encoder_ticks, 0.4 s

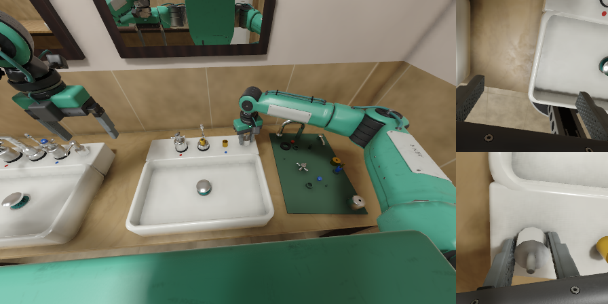R joints 80 32 -86 95 81 -90 -134, 607 -124 123, 0 -1 -100, -28 96 -1, 39. L joints 102 68 -77 122 -73 108 -123, 446 333 351, 0 0 -100, 0 -100 0, 110. Torso joints 643. Base. Camera 132 -5 629, 63 -5 -77, -8 -100 0
2954,2408,1070,3125,2966,1029,529,39,3208,2822,1171,3431,1215,3277,644,110,643,0,0,2048

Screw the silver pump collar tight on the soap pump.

2951,2408,1075,3125,2964,1025,585,32,3208,2822,1172,3431,1215,3277,644,110,643,0,0,2048
